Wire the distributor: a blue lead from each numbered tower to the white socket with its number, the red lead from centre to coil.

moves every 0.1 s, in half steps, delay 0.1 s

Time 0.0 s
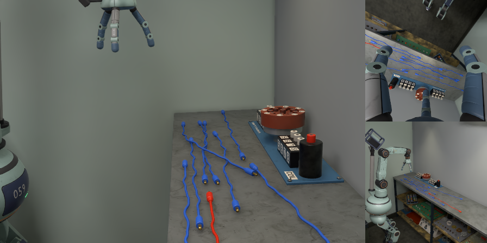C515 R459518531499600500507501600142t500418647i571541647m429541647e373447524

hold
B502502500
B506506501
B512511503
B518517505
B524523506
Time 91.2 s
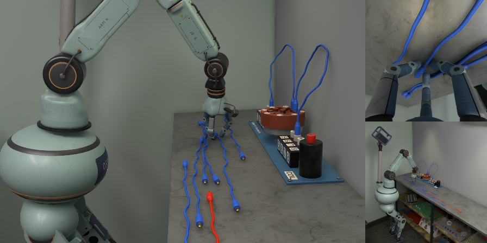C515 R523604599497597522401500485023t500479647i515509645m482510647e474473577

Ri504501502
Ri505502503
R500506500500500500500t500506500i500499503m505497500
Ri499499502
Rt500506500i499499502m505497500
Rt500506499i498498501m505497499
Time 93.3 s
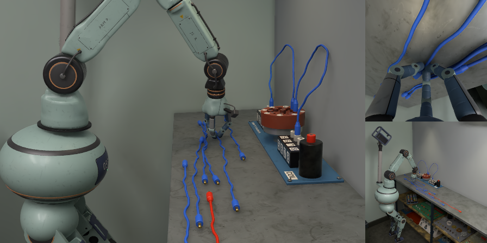C515 R523604599497597522401500485000t500487645i503503646m494504643e474473578

Rm531481468
hold
hold
R498496501
R500488500
R501472502500498497500t500530479i465478461m530482471
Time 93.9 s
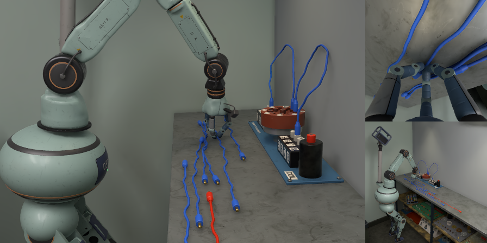C515 R523604599497597522401500485000t500487645i503503646m494504643e473472578

R504460502499496493500t500525484i469481470m524485479
R510454503497488487500t500520489i475484479m519489486
R519454505496480475500t500515492i480487485m513492491
R531458507492470461500
R539462508487462451500
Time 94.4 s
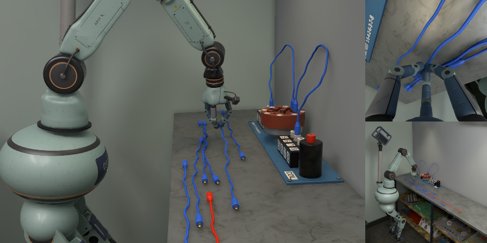C515 R526593600509598520404514474001t500486646i503503646m494504643e464464578

R540466509485458448500
R539470508482460451500t500516491
R535476506481466456500
R531480507484472464500
R528482506485476468500
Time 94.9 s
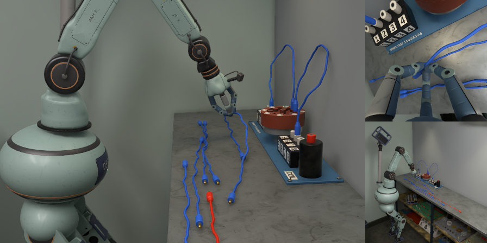C515 R538585602544589514434543439001t500486646i503503646m494504643e458460579

R531480507481474466500
R536476507475470458500
R541474506470470455500
R543472510467470455500t500518490i478486482m516490488
R543470510464472454500
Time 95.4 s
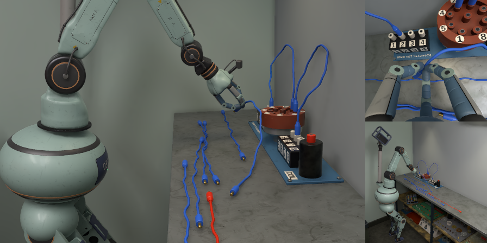C515 R548578603570571512470544415001t500486646i503503646m494504643e459461581

R545470508462472451500t500521487i474484477m520488484
R547472509459474451500t500518490i478486482m516490488
R549472510460480452500t500521487i475484477m520488484
R546476510463484456500t500525485i471482473m524486481
R546482507465488459500t500528482i468480467m527484476
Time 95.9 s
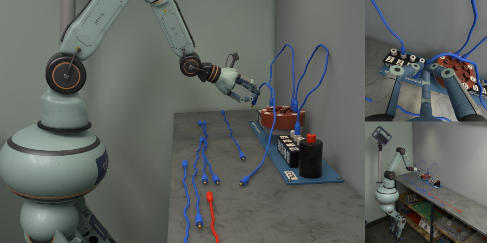C515 R562569606591540510505513401001t500486646i503503646m494504643e467468585

R546492507471492467500t500530479i465479462m530483472
R545508506482496476500t500527482i468480467m526485476
R536518504490498487500i469481468m526485477
R528524503t500521488i474484477m520488485
R520520502t500516492i480487485m514492491
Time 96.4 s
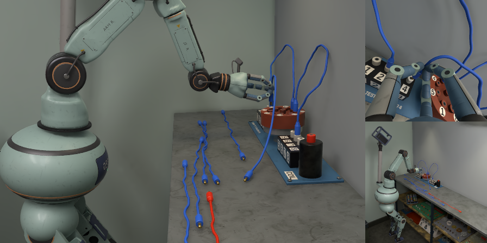C515 R573569607597521509511492401001t500486646i503503646m494504643e477479588

R511514501i480487484
R503508500
Rt500517491
hold
hold
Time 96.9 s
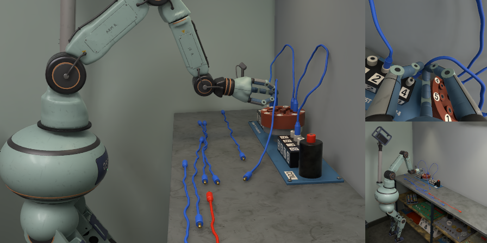C515 R575572607597521509511492401001t500486646i503503646m494504643e479481588

hold
hold
R498502501498500501500
R498504501497500505500
R500508500
R502510499
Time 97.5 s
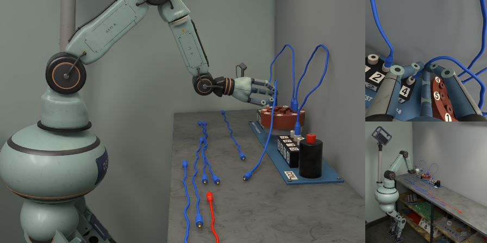C515 R575573608597523509511491401001t500486646i503503646m494504643e478480588

R504512499
R506512498
R503512498
R500512500
R498512501
